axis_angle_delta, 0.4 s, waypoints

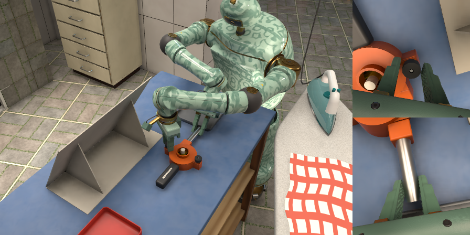R 563 176 840, 53 19 -83, 33 -94 0, 24. L 714 187 868, 0 1 -100, -24 -97 -1, 33. Base. Camera 1200 868 1722, -46 -60 -66, -79 61 0

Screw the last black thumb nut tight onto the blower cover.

right position: 0.0 0.0 -0.1; rotation: 0.53 -0.75 -0.40 0.4; gripper: 0.0
left position: -0.1 -0.1 -0.1; rotation: 0.03 -0.04 1.00 2.3; gripper: 0.0
base: 0.0 0.0 0.0
